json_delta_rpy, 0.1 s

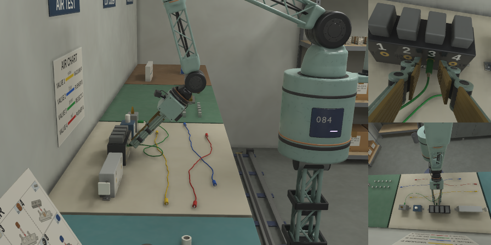R 54 -739 917, -1 -68 -73, -100 1 0, 33. Base. Camera 1775 -593 1484, -96 2 -27, 2 100 2

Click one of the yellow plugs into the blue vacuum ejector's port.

{"arm": {"position": {"x": 0.3, "y": 2.9, "z": 4.0}, "rotation": {"roll": 0.0, "pitch": 0.0, "yaw": -1.0}}}
